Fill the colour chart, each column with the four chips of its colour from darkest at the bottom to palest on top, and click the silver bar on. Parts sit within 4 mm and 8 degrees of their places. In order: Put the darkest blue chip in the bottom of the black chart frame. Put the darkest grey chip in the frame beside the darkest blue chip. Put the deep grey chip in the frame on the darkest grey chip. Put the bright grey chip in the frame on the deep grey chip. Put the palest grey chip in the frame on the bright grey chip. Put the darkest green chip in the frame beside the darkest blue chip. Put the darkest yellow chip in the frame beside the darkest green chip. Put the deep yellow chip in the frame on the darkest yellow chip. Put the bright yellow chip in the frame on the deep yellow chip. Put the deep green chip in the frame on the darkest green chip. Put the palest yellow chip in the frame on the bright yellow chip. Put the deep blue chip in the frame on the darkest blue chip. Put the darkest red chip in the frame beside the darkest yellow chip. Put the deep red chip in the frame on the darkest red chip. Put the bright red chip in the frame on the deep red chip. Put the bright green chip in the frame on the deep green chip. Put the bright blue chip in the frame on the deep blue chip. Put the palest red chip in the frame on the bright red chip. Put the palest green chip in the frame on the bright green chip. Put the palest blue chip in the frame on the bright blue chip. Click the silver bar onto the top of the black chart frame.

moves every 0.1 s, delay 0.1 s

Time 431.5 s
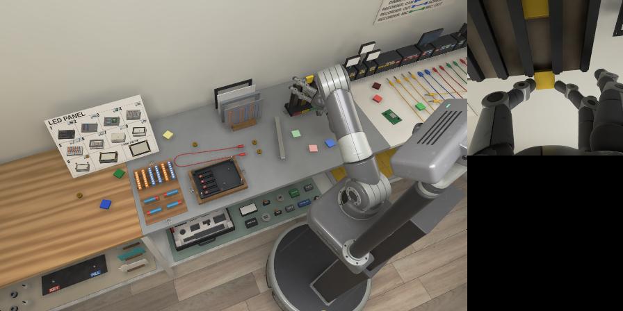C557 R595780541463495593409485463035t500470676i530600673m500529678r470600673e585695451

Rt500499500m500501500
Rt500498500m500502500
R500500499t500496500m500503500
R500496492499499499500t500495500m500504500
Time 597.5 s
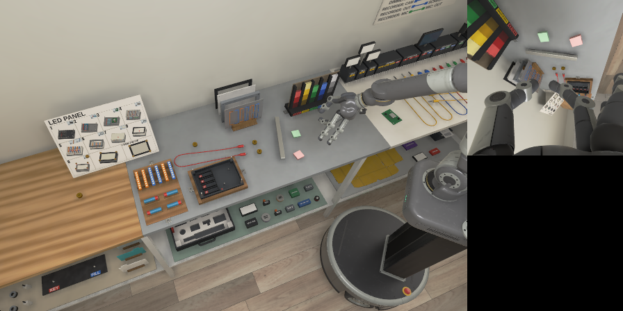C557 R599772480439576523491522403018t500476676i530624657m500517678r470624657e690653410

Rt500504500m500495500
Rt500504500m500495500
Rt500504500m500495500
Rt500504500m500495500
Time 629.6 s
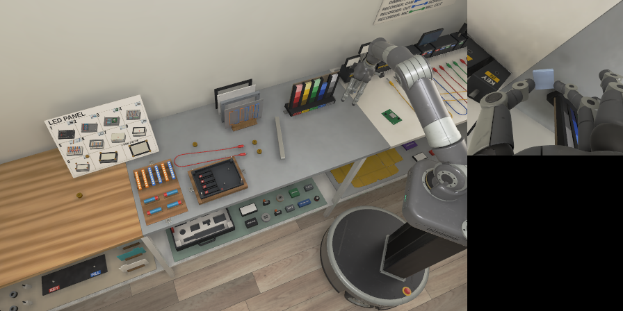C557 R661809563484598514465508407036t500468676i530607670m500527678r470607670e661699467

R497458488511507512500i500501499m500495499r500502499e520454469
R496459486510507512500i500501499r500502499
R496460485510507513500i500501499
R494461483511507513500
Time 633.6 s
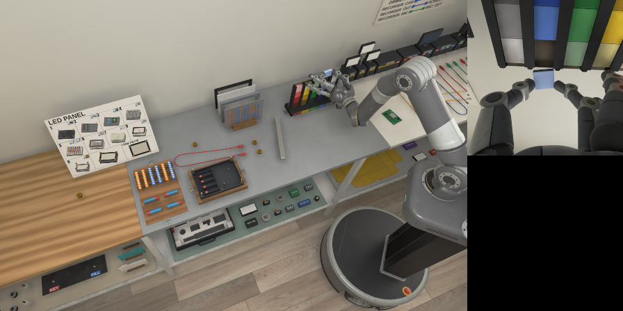C557 R619777549463493593407499463036t500468676i530609668m500527678r470610669e653689453

R500501500497499508500
R502502501496499511500
R501501502497499508500
R500501503
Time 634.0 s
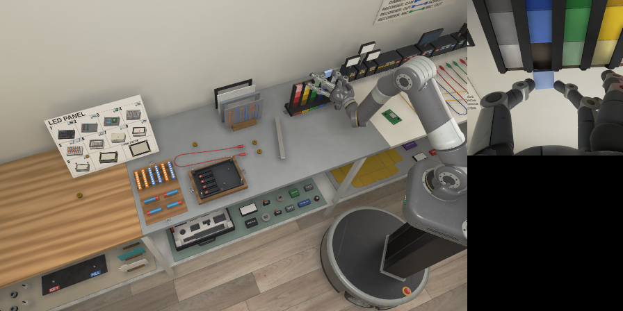C557 R619778549463493593408488463036t500468676i530609668m500527678r470610669e654689455

R500502502499500500500
R500503501499500499500
R500502500499500499500
hold
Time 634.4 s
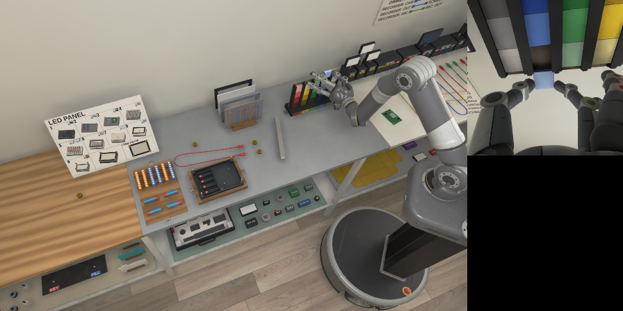C557 R619779550463494593408486463036t500468676i530609668m500527678r470610669e654690455

hold
hold
hold
R500501500
R500502500t500503500i500501500m500496499
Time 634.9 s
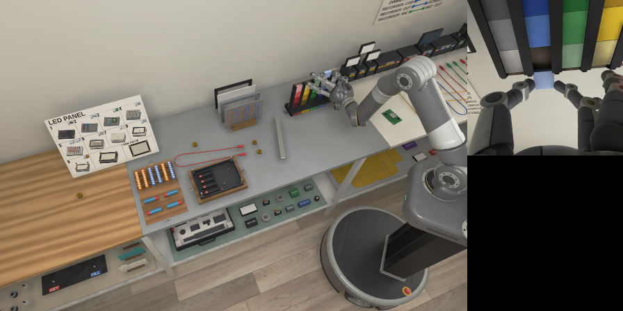C557 R619779550463495593408486463036t500468676i530609668m500527678r470610669e654690455

R500502500t500501500m500499500
R500502500t500499500i500499500m500501500
Rt500498500i500499500m500502500
R500500499t500496500m500503500
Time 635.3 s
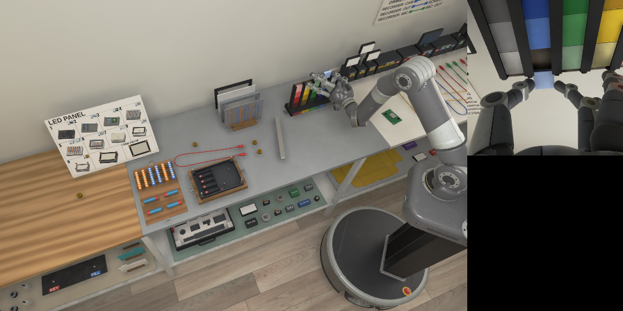C557 R619780550463495593408486463038t500468676i530610668m500528679r470610669e654690456

R502496493499500500500t500495500m500504500
R505492485498500499500t500493500i500508495m500509500r500507495
R506485477494501498500i500509494r500511492
R504480473490501498500i500510493r500512491
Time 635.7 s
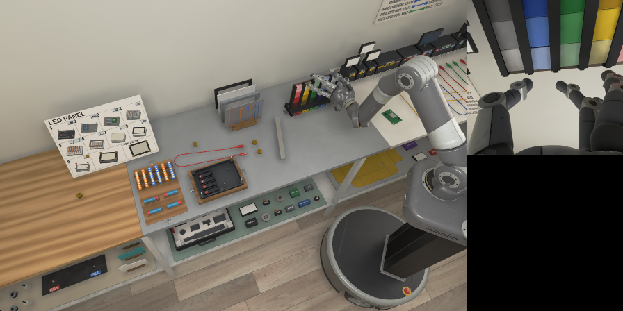C557 R620779547463496593408486463047t500463676i530611667m500533679r470611668e655687453

R491478477488501497500i500508493r500508493
R477482487487502496500i500507495r500505496e517468465
R465495498486502496500
R463507502486501496500r500505496
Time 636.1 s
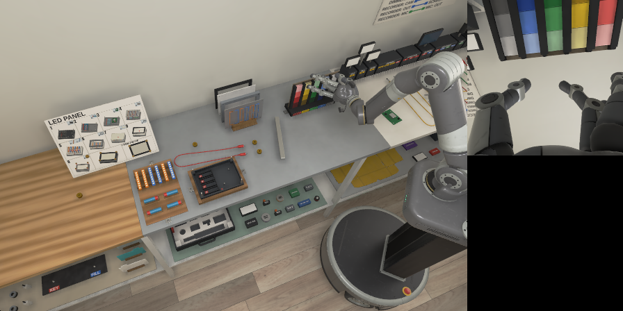C557 R616771538465513593407484467056t500460676i530622659m500538679r470621660e662672439

R474508488486501496500
R489501472486501497500r500502498
R501493468488501498500
R506491475491501498500
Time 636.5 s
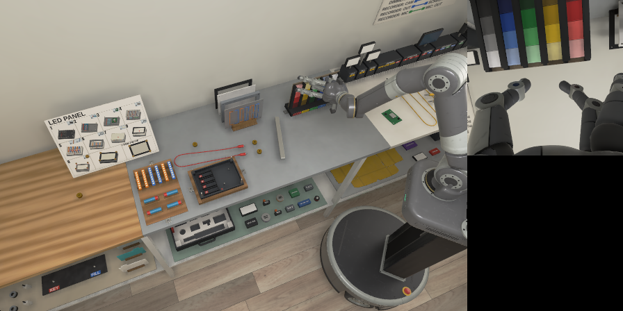C557 R605773532468534589405484472056t500459676i530624657m500538679r470625657e663667430

R504495488
hold
hold
hold
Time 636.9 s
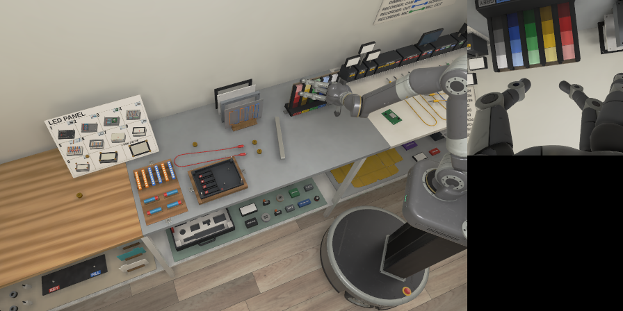C557 R607771525470541586405483474056t500459676i530624657m500538679r470625657e668663424

hold
Rt500492503i500496504m500508502r500495504
Rt500475505i500485511m500520503r500485511
Rt500459503i500474517m500538502r500474517
Rt500456497i500477514m500539498r500472516
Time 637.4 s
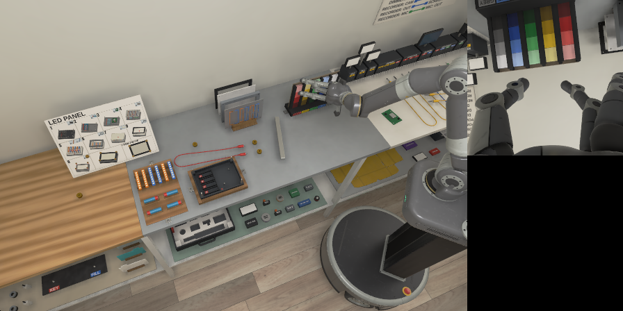C557 R607771526470541586405483474071t500452679i530619662m500546681r470619661e668663424

Rt500471496i500488506m500528497r500479511
Rt500484496i500498500m500517497
Rt500491497i500503497m500509498r500496502
Rt500495498
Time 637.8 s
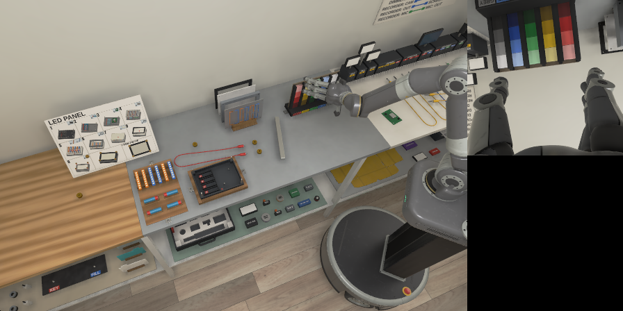C557 R607771526470541586405483475151t500411678i530591680m500586679r470592677e668663424

R500499499499499500500t500502499i500496498m500497500r500495501
R499493494498498499500t500511500i500489498m500489500r500487501
R498487489497496499500m500489500r500488500
R494488484494492498500t500510499i500494497m500490499r500490499
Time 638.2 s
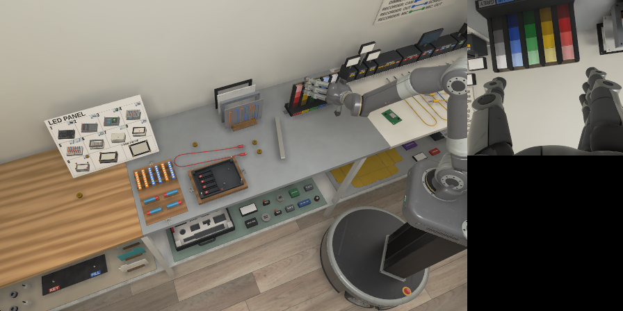C557 R607770525469543585405484473149t500412677i530584681m500585679r470585679e670662423

R490493482492489497500t500508499i500492499m500490499r500490499
R486498481491488496500t500507499i500490499m500489499r500489499
R483502480490487495500t500506500i500489500m500488500r500488500
R481506479489487494500t500507500i500488500m500488500r500488500
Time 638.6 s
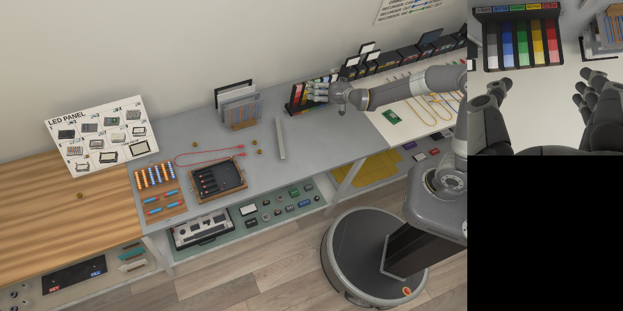C557 R602767516459553575409484461124t500424676i530572678m500570678r470570678e677657417

R481508479489487493500t500508499i500488500m500487500r500487500
R481509481490489494500t500508499i500488500m500488500r500488500
R483509483491491494500t500509499i500488500m500488500r500488500
R483509484491493494500t500509500i500488500m500488500r500488500
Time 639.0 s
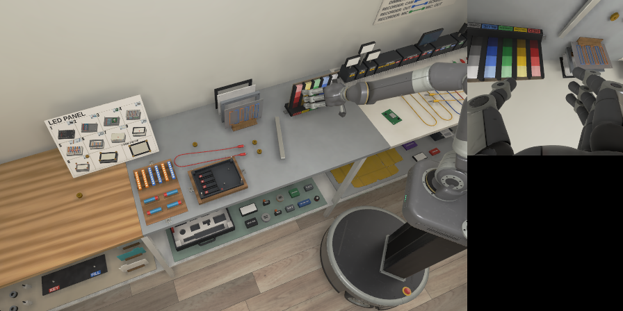C557 R594771507453567557416486447101t500432676i530558678m500556678r470555678e678657416

R484508486492495495500t500510500i500488500m500488500r500488500
R486508487494497495500t500511500i500488500m500488500r500488500
R488508489495497495500t500511500i500488500m500488500r500488500
R487508488494497494500t500511500i500488500m500490500r500490500
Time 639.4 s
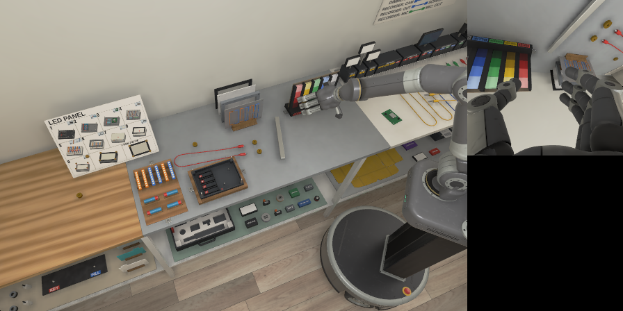C557 R588775500455577545419487442076t500442676i530544678m500542678r470541678e670659412

R483512484492499492500t500512500i500495500m500495500r500495500e474510492
R475518478489502490500t500512500i500495500m500497500r500497500
R473521476488505489500t500512500i500497500
R474521477489508489500t500511500
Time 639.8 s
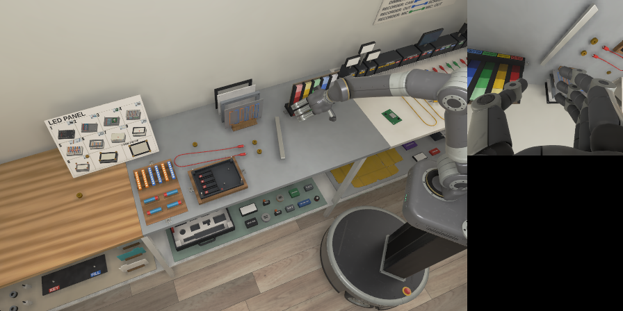C557 R580781493464587534419489443055t500455676i530534678m500533678r470533678e658663409

R477520480489510490500t500502500i500498500m500498500r500498500
R478520481489511492500t500501500m500499500r500499500
R480520484490512493500t500501500
R483519485490513493500t500504500i500499500m500499500
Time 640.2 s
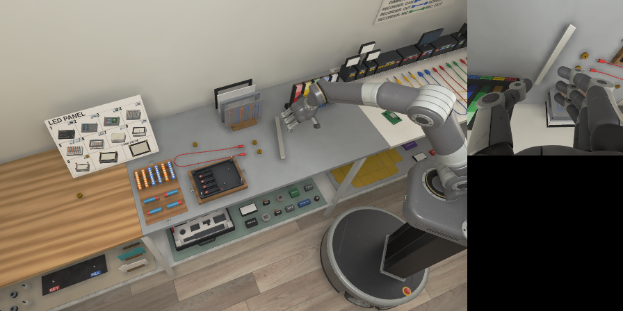C557 R570790483482596523410493457046t500462676i530531678m500531678r470531678e641674405

R485519486490514494500i500501500m500501500
R486521488491514495500i500499500m500499500r500499500
R488520491491513496500i500501500m500501500r500501500
R491518493492511497500
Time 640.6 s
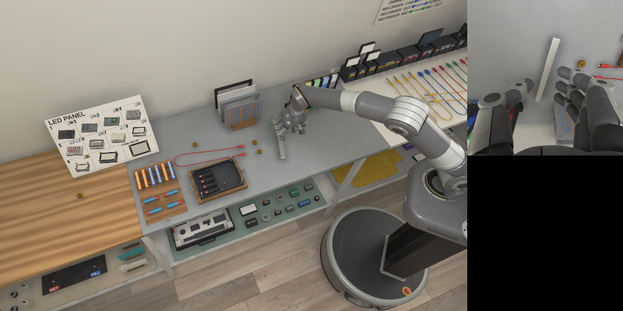C557 R563799476495599511403498477043t500465676i530531678m500531678r470531678e629687406

R495516496494509499500r500501500
R497514498495507499500
R498509499496505499500
R500506500
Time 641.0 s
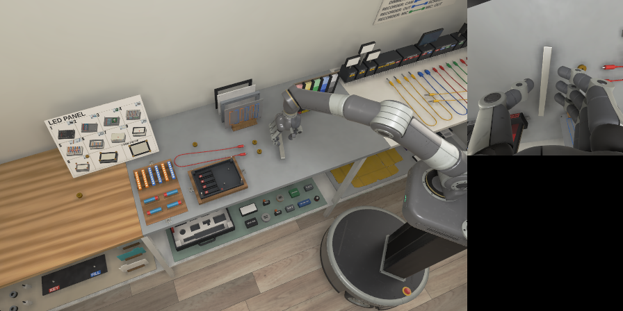C557 R560806474500600502400500492043t500466676i530532678m500532678r470532678e624695410

R500503500499501501500
hold
hold
hold
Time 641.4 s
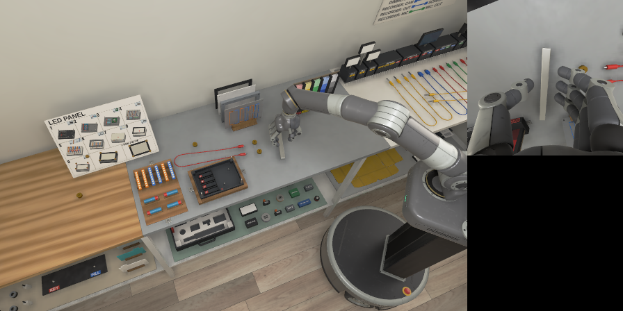C557 R560808474500600499400500495043t500466676i530532678m500532678r470532678e623696411

hold
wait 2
R500503510e496507503
R500508521e494514511
R499515527501500500500e494518518
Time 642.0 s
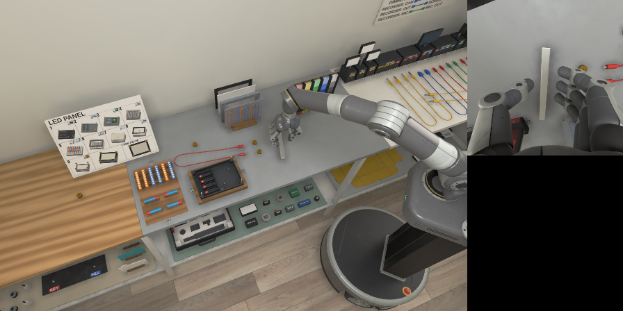C557 R560808475500600499400500495043t500466676i530532678m500532678r470532678e622697412

R499518529
R499523526
R499526521t500504500i500496500m500496500r500496500
R500525513t500505500i500495500m500495500
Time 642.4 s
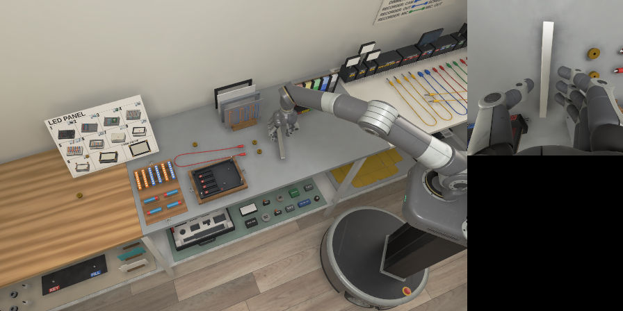C557 R559816487500600500400500495043t500466676i530532678m500532678r470532678e620706421

R500520506t500505500i500495500r500496500
R500513501t500505500i500495500m500495500r500496500
R500509500t500505500i500495500m500495500r500496500
Rt500505500i500495500r500496500
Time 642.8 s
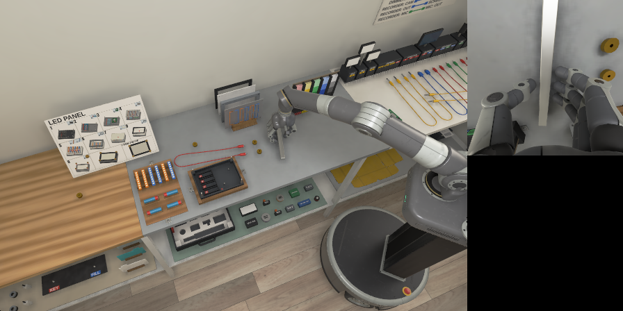C557 R559825491500600500400500495033t500471676i530527678m500527678r470527678e618712425

Rt500505500i500495500m500495500r500496500
Rt500505500i500495500m500495500r500496500
Rt500505500i500495500r500496500
Rt500505500i500499500m500495500r500496500
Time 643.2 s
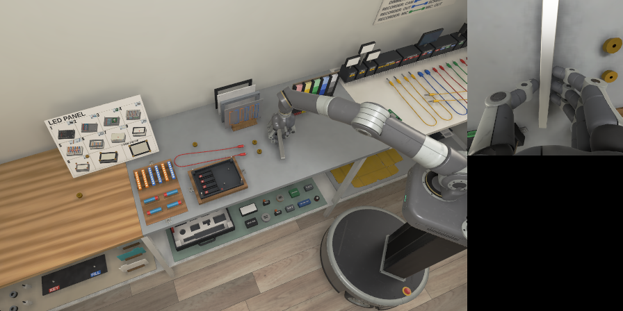C557 R559826491500600500400500495021t500476676i530521678m500521678r470522678e618713425

Rt500499500m500501500r500496500
Rr500499500
Rt500511496i500493498m500494498r500496499
Rt500523491i500488496m500488496r500491497
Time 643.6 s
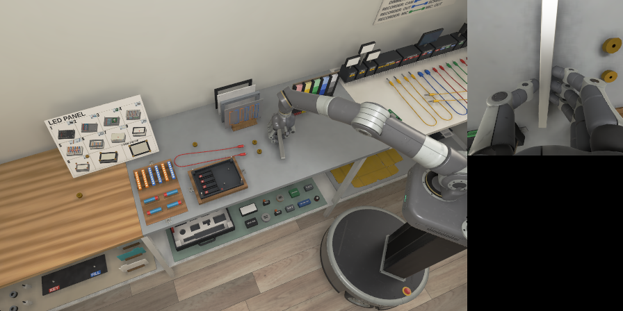C557 R559826491500600500400500495021t500477676i530520678m500521678r470520678e618713425

Rt500530486i500483494m500483494r500486494
Rr500485494
hold
R501499500500501500500
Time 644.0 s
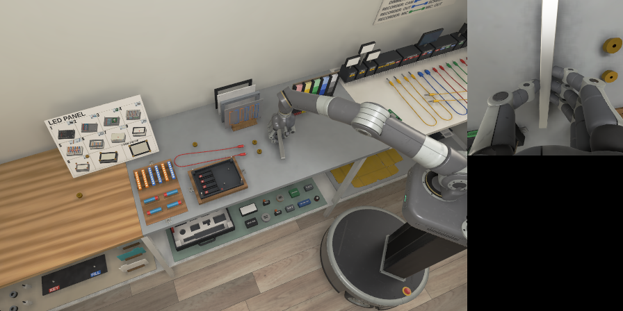C557 R559826491500600500400500495016t500480675i530519678m500519678r470519678e618713425

R501494500
R502488500500502500500
R507479501500505500500
R513473501500509500500
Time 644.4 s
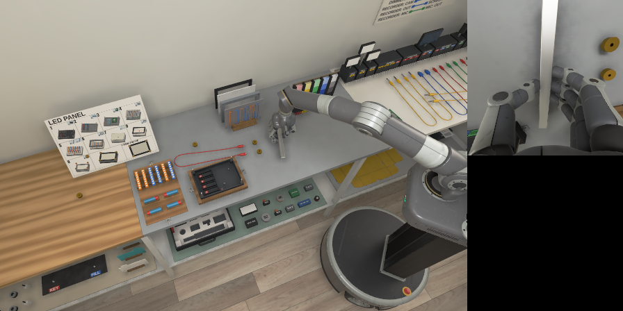C557 R560824491500600500400500497016t500480675i530519678m500519678r470519678e618711424

R519468503500512500500e508477490
R524465506500515499500e509476489
R528464508500517499500e512475492
R532464512500518500500e514476495
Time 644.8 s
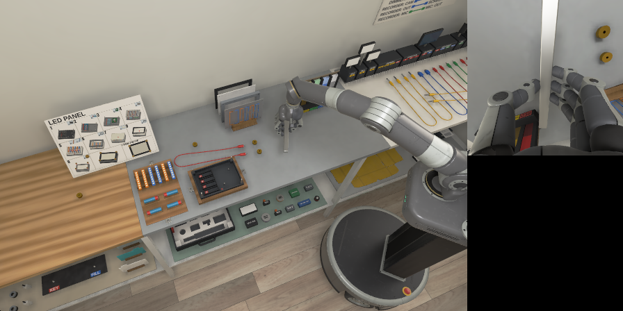C557 R567810492500600501401500515016t500480675i530519678m500519678r470519678e622701420

R533465515499519500500
R532466518499519499500
R531468521500518499500
R530469524500518499500
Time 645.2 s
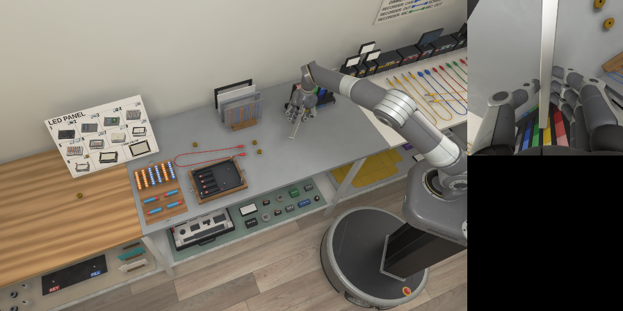C557 R582795499500600501409499542016t500480675i530519678m500519678r470519678e629691419

R530470527499518499500
R530472530500518500500
R527474532500518500500e506500515
R526475534500518500500e503505519
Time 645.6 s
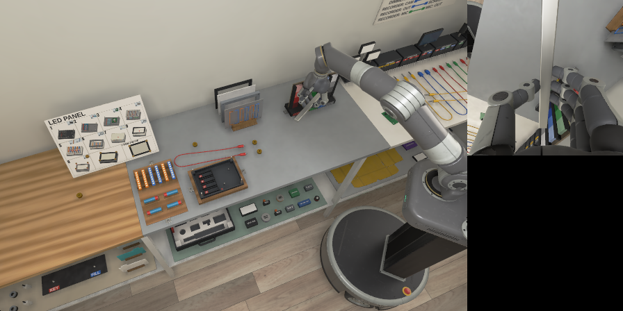C557 R595782511500600501424499565016t500480675i530519678m500519678r470519678e634687423

R524479537500519500500
R522483539500518500500
R518489538500516500500
R513495535500514500500
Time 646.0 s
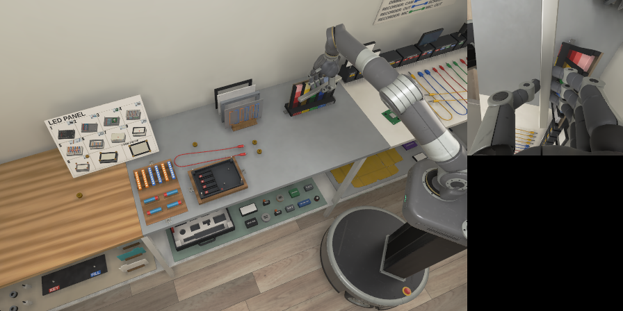C557 R605772527500600500446500584016t500480675i530519678m500519678r470519678e636690434

R507503527500511500500
R503507520500507500500
R501507511501504500500
R500505505501502500500
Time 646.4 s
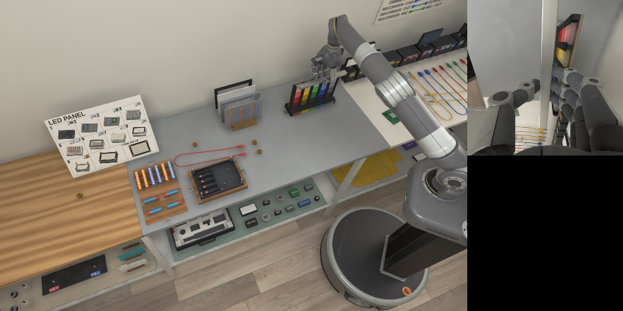C557 R609773540501600500461501592016t500480675i530519678m500519678r470519678e637697445

hold
hold
hold
hold
hold
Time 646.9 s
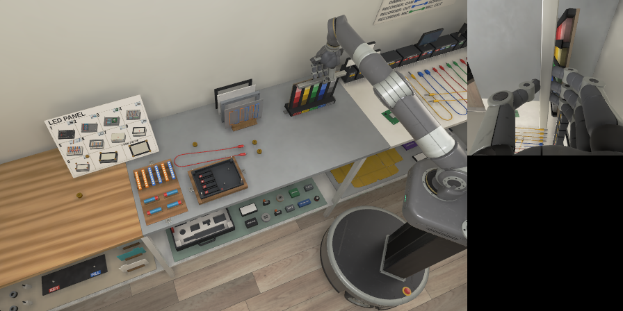C557 R609774541501600500463500593016t500480675i530519678m500519678r470519678e637699446

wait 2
R499500504
R498500508
R498501511501500501500
R498502512
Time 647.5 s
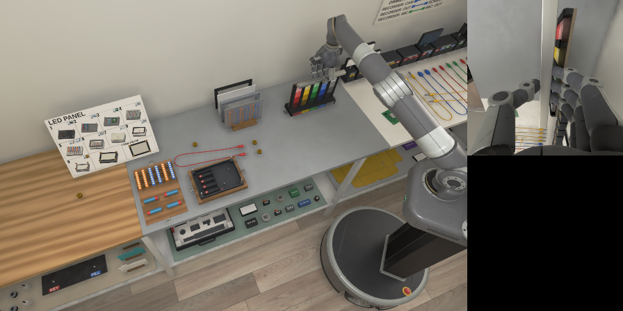C557 R608774543501600500463500593016t500480675i530519678m500519678r470519678e638700448

R497502512501501501500t500526488m500483494r500484494
R497503512
R498504509
R499504505
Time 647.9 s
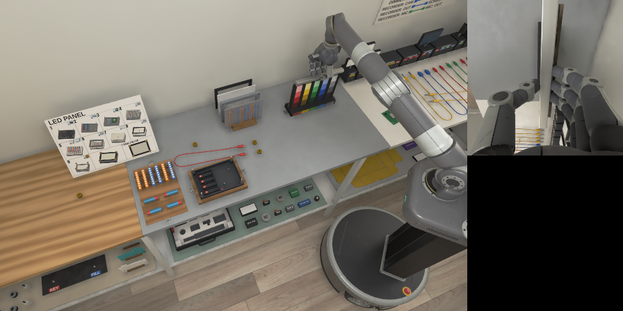C557 R607775548500600502464498593016t500480675i530519678m500519678r470519678e639704453

R500505502
R499506501
R499504501
R500502502
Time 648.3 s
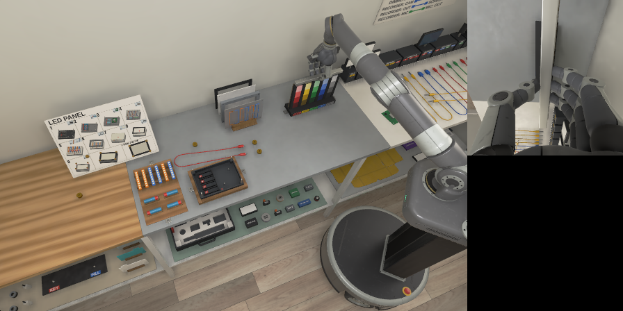C557 R607778549499600502464498593016t500480675i530519678m500519678r470519678e639706455

R501502502
R501503501
R501503500
R502502500
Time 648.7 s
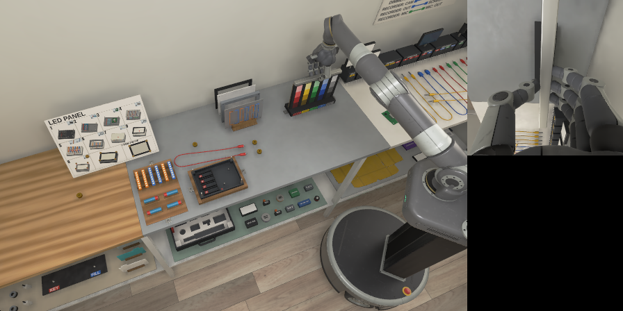C557 R606779550499600502464498593016t500480675i530519678m500519678r470519678e639707455

hold
R502501500500500500500
hold
hold
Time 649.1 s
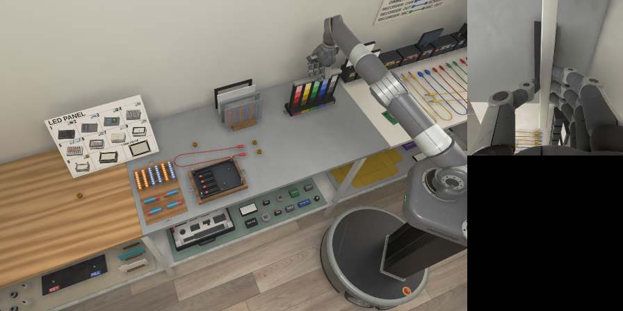C557 R606779550499600502464497593016t500480675i530519678m500519678r470519678e639707455

R502504500
R502506500
R502508500
R502510500
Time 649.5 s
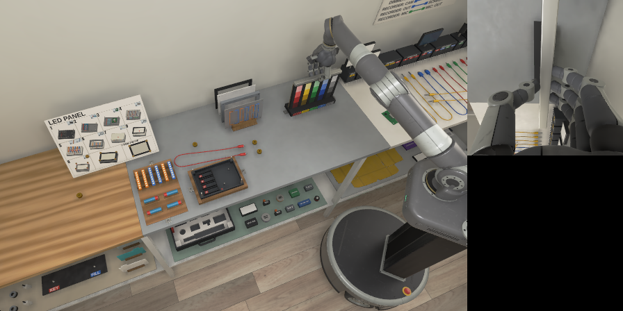C557 R606779550499600503463497593016t500480675i530519678m500519678r470519678e639706455

R502512500
R502514500t500527487m500484494r500486495
R502515500
R502515500
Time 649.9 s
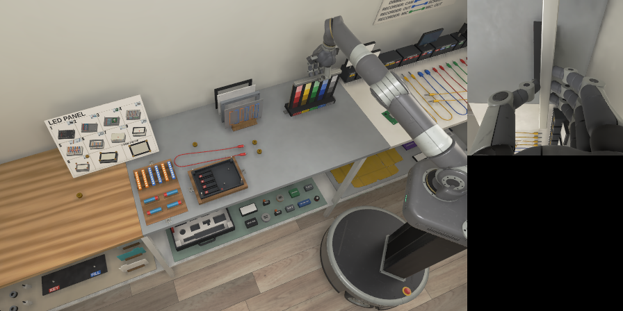C557 R606779550498600503463496593015t500480675i530519678m500519678r470519677e639706454

R502515500
hold
R502510500
R502505500e498505501
R502502500
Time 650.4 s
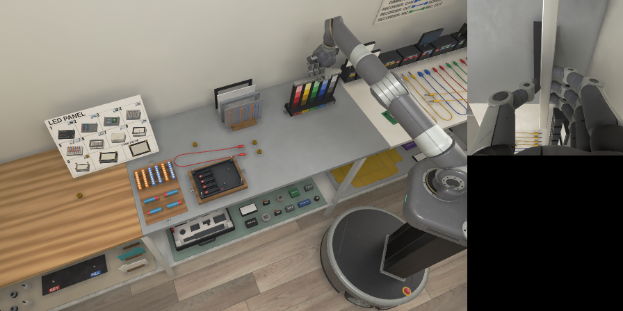C557 R606779550498600503463496593016t500481675i530519678m500519678r470519677e639706454

R502499500
R502497500
R502495500
hold
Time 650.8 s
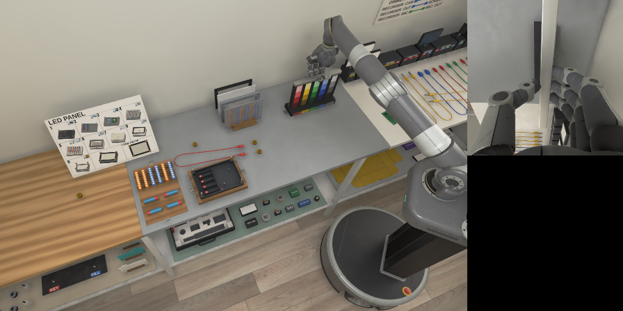C557 R606779550499600502464497593016t500480675i530519678m500519678r470519678e638707454

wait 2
R502497500
R502499500t500521491i500488496m500488496r500489496
R502500500t500507498i500496499m500496499r500496499
Rt500499500i500501500m500501500r500501500
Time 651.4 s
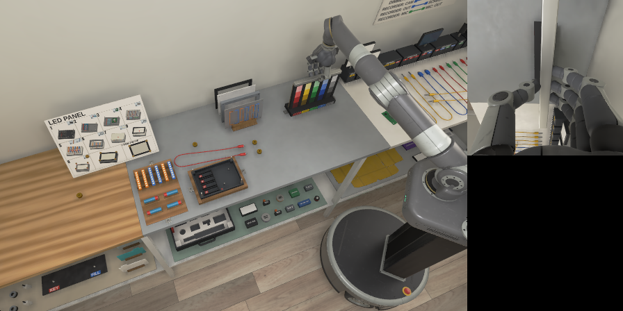C557 R606779550499600502464497593017t500480675i530520678m500520678r470520678e638707454

Rt500498500i500502500m500502500r500502500
Rt500497500i500503500m500503500r500503500
Rt500496500i500504500m500504500r500504500
Rt500487500i500512500m500512500r500512500
Rt500481500i500518500m500518500r500518500
